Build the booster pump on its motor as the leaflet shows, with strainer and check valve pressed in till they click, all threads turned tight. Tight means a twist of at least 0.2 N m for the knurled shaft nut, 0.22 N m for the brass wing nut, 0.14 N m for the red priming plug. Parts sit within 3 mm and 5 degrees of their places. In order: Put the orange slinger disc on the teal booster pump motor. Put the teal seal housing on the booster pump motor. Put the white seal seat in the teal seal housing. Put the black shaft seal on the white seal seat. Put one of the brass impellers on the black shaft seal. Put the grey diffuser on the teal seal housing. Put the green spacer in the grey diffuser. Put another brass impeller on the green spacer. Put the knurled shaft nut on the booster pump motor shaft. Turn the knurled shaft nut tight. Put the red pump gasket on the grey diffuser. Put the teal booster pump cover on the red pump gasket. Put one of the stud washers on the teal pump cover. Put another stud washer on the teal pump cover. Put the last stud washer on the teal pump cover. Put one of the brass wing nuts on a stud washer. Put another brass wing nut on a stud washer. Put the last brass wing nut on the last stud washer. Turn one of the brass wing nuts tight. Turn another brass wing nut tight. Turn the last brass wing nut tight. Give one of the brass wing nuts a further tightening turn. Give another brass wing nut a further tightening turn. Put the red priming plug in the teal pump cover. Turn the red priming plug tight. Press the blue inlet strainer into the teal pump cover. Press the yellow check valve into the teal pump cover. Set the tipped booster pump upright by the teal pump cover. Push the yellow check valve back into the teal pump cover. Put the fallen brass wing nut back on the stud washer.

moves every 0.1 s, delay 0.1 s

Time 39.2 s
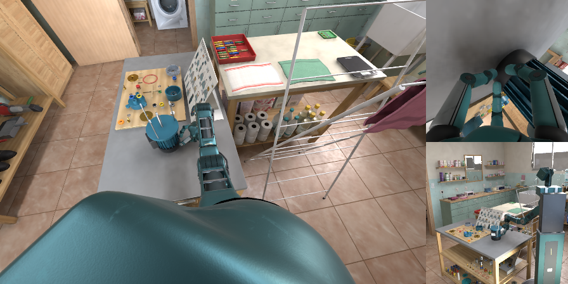C557 R458679364430571497429430496025t500492652i523513652m477513655e495624300 E534557

hold
Ri502501500m496502497
R488501499i503502500m491505497
R487501499i505503500
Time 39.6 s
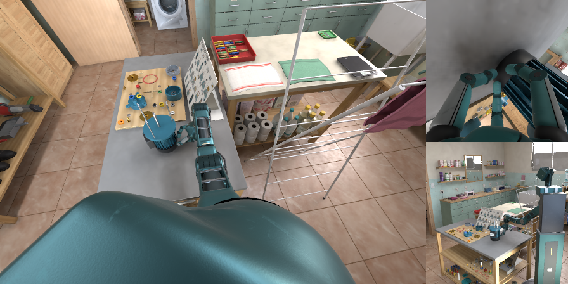C557 R455679364430571497429430496025t500492652i524514652m478513654e494624300 E534557

R483500500i507504503m490506498
R477500500i508505505m490506501
R471499500i506503504m489506504
R465499500
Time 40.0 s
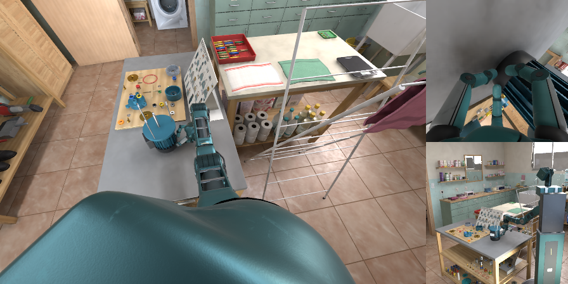C557 R454679364430571496429430497026t500492652i523513649m475515649e493623301 E534557

R461499500
R464500498i507504505m506496503
R470500497i509505505m509495502
R472500496i512507505m509495502
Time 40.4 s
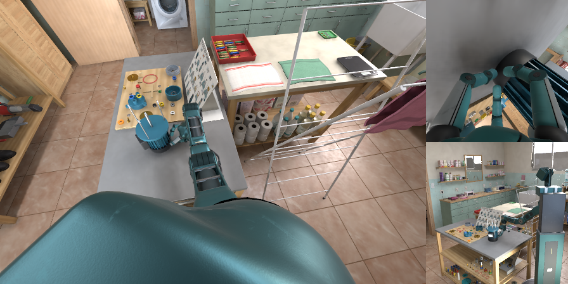C557 R446679364430571497429430497026t500492652i519511649m471516651e489621301 E534557

R471501496i516509505m509495501
R469501497i519511505m511494500
R469501497i520512504m510494498
R469500497
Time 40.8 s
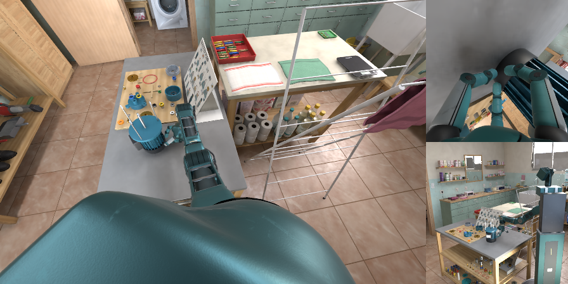C557 R438679363430571497429430497024t500492652i522513650m476514654e484620302 E534557

R471499498i502501503m494504498
R474499499i500500504m491505498
Ri495497503m491505498
Ri495497503m489506499
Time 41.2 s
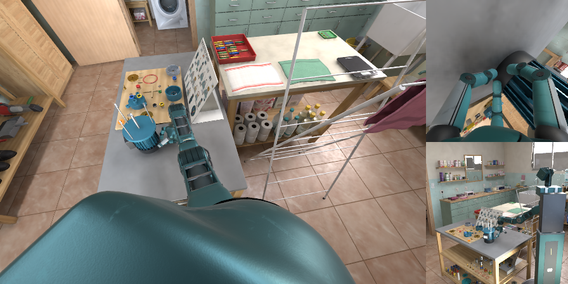C557 R431679362430571496429430496023t500492652i524514651m481511651e481617303 E534557

Ri498499503m485509502
Ri502501504m483510505
R489501504
R493501504
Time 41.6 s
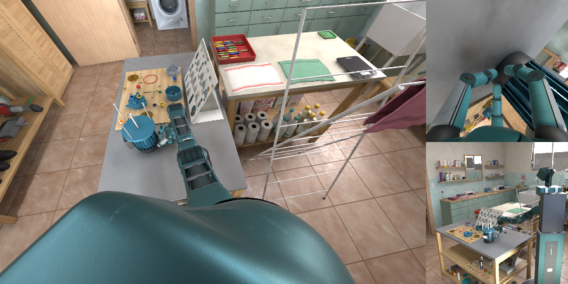C557 R430679362430571495429429497024t500492652i521512652m476514648e481617304 E534557

R498502504
R502502503
R508501501i505503497m510494500
R517497499501501500500i509505497m513493499
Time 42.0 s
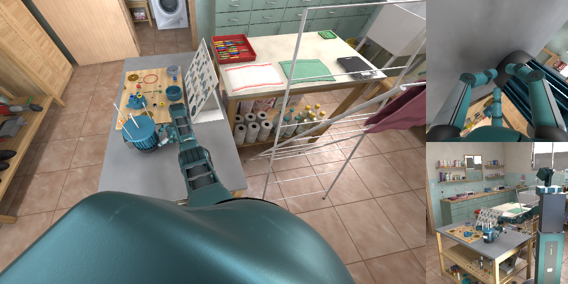C557 R433679363429570496430429496036t500492652i524514655m462522654e483618303 E534557

R525490497503501500500i504502497
R525480491505500501500i500500499
R520472485507500501500i496498500
R517469483507500501500i497498501
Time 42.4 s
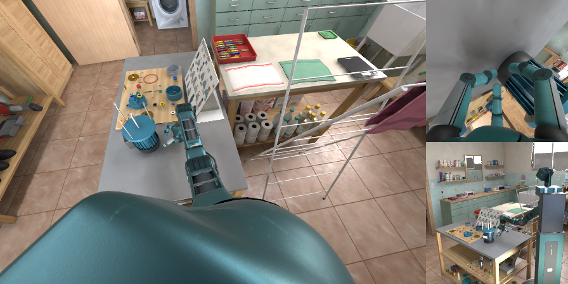C557 R441675361429570500430429494031t500492652i529517652m475515653e488625297 E534557

R516470484506500502500
R514475487505499502500
R510482491504499501500
R505490495
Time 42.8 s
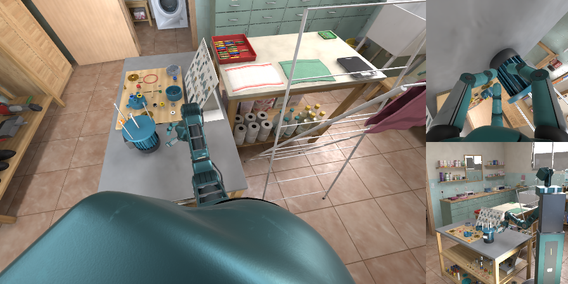C557 R448662355428569507431429487028t500492652i526515653m475514653e493633289 E534557

hold
hold
hold
Rm499500500
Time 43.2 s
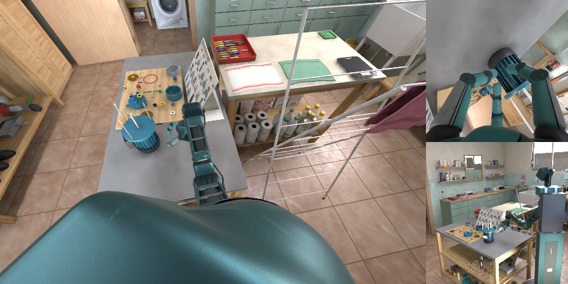C557 R449660354428569507431429486028t500492652i526515653m475514653e494634288 E534557

R500500500t500489504i507504502m493504502
Rt500465508i522513505m478513505
Rt500443504i537522502m462522502
Rt500442499i540523498m460523498
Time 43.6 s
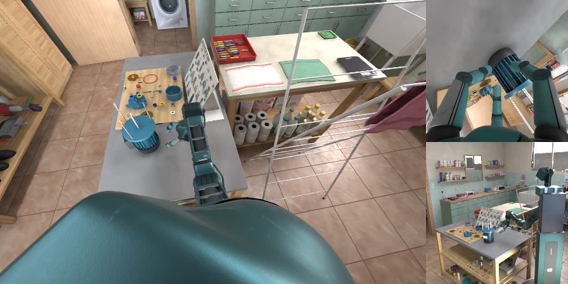C557 R449660354427568507431429486061t500471659i538522657m463522657e493634288 E534557

Rt500456493i529516495m471517495
hold
Rt500490496
hold
